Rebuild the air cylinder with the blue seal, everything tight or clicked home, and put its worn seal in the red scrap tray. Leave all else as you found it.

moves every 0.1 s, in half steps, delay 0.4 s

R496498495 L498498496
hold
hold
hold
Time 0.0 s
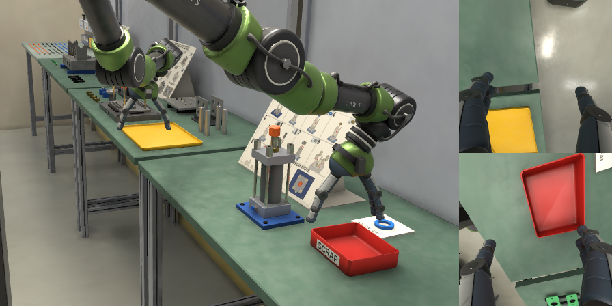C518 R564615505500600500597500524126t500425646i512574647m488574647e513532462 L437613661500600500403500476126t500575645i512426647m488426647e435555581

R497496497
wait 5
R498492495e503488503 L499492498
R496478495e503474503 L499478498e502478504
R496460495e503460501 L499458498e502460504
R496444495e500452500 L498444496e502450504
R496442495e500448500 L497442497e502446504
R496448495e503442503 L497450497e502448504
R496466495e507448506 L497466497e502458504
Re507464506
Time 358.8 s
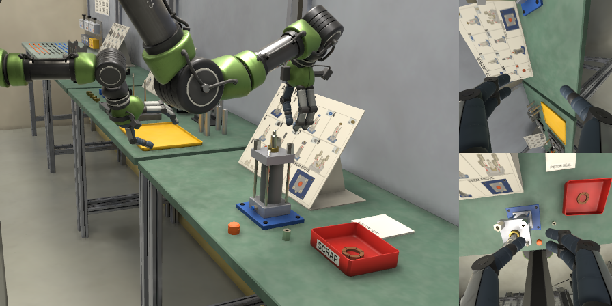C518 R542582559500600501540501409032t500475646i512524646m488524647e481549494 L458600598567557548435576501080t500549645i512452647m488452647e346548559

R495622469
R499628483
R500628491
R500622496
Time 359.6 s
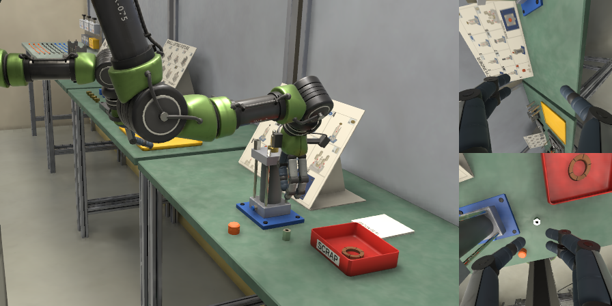C518 R538618538499600501527501404032t500475646i512524646m488524647e468558480 L458600598567557548435576501080t500549645i512452647m488452647e346549559

hold
hold
hold
hold
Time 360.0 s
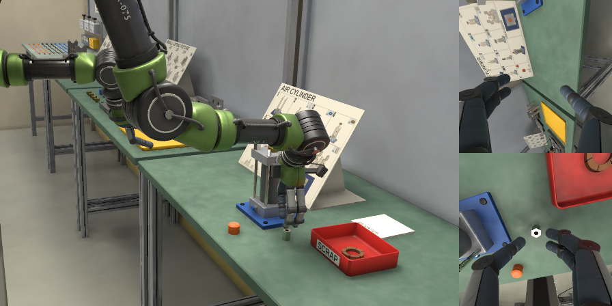C518 R539633538499600501527501404032t500475646i512524646m488524647e470557481 L458600598567557548435576501080t500549645i512452647m488452647e346548559

hold
hold
hold
R498500501
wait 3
R498512501499496498500
R499528503499490498500
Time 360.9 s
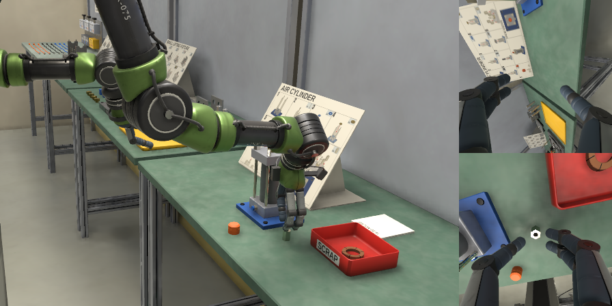C518 R539634538500600501527501404032t500475646i512524646m488524647e470557481 L458600598567557548435576501080t500549645i512452647m488452647e346548559

R497538503499486498500
R497536503500488500500
R496522502500492500500
R498510501500496500500
hold
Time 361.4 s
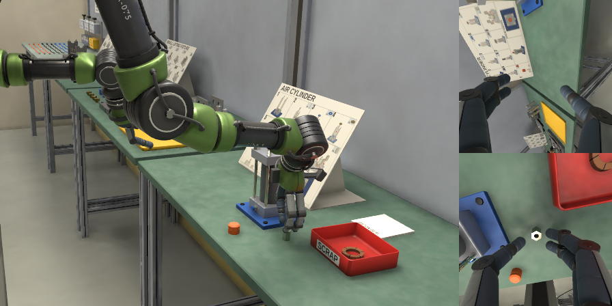C518 R539636538500600500529500404032t500475646i512524646m488524647e471557481 L457600598567556548436576501080t500549645i512452647m488452647e346548559

hold
hold
R499498498
hold
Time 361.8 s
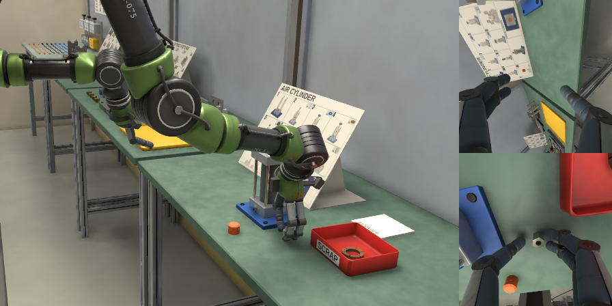C518 R539641539500600500535500406032t500475646i512524646m488524647e473556483 L458600598567557548435576501080t500549645i512452647m488452647e346548559

hold
R498498496t500506500i500496501m500495500
hold
R498498495t500506500i500496501m500494500
Rt500506500i500494500m500494500
R499500498t500506500i500494500m500494500
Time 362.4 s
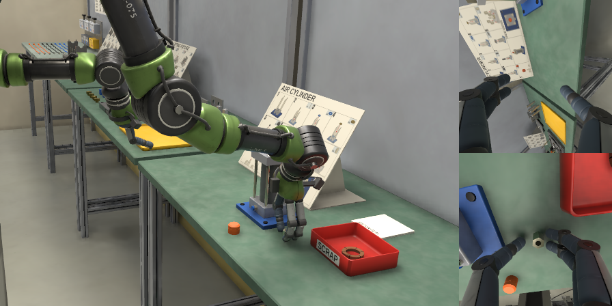C518 R539641539500600500535500406032t500475646i512524646m488524647e473556483 L458600598567557548435576501080t500549645i512452647m488452647e346548559

Rt500506500i500494500m500494500
Rt500505500i500494500m500494500
Rt500501500i500494500
R499498498t500507497i500494498m500496498
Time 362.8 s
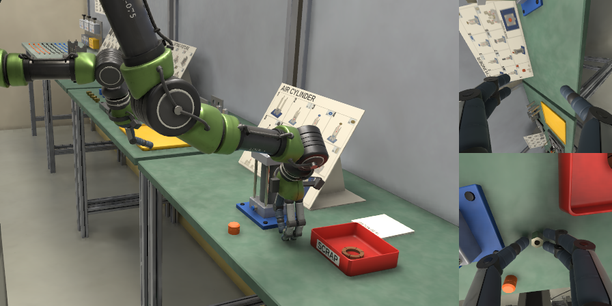C518 R538641538500600500535500406020t500482646i512520647m488518647e473556483 L457600598567556548436576501080t500549645i512452647m488452647e346548559

Rt500513494i500490496m500492496
Rt500516492i500489494m500491495
Ri500488494m500491496
Rt500514493i500486494m500491496
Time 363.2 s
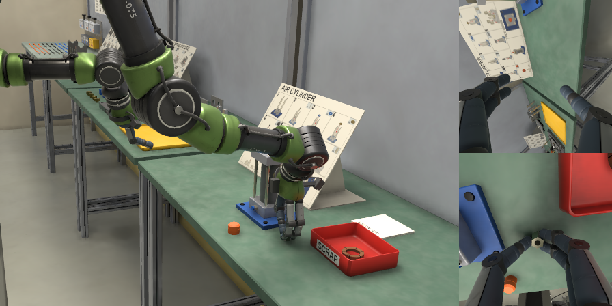C518 R539641538500600500535500406010t500486646i512515648m488512647e473556483 L457600598567557548435576501080t500549645i512452647m488452647e346548559

Ri500486494m500490496
R497496499
R497494499
R497490499
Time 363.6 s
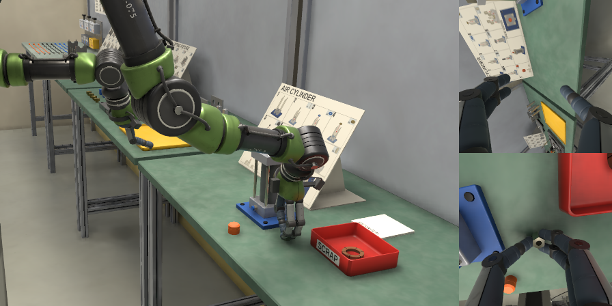C518 R539641538500600500535500406006t500490644i512514647m488510646e473556483 L458600598567557548435576501080t500549645i512452647m488452647e346548559

R499482498
R499462498
R500438500
R498418501
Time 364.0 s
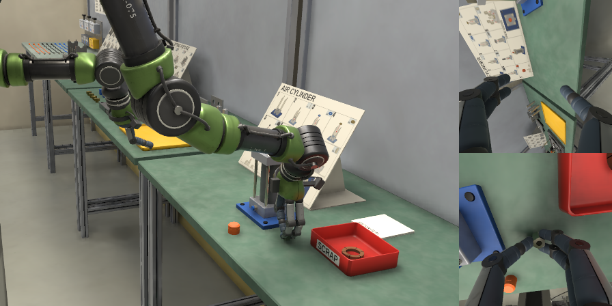C518 R539641538500600500535500406006t500490644i512514647m488510646e473556483 L458600598567557548435576501080t500549645i512452647m488452647e346548559

R496406502498502501500
R497400503498504501500
R498398505500506500500
R496398506501506502500
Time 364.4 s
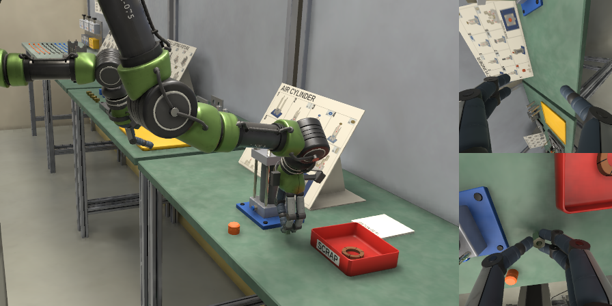C518 R539635538500600500535500406006t500490644i512514647m488510646e471556482 L458600598567557548435576501080t500549645i512452647m488452647e346548559

R495398504501506502500
R495398504t500513494i500485493
R494400507500504500500
R491404519498500501500
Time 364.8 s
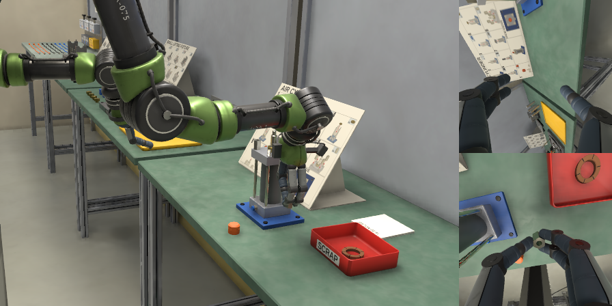C518 R539619539501600500533500406005t500490644i512514647m488510646e469558481 L457600598567556548436576501080t500549645i512452647m488452647e346548559

R484412533498492501500
R473432553500480500500
R463456571500470500500
R458478584500462500500
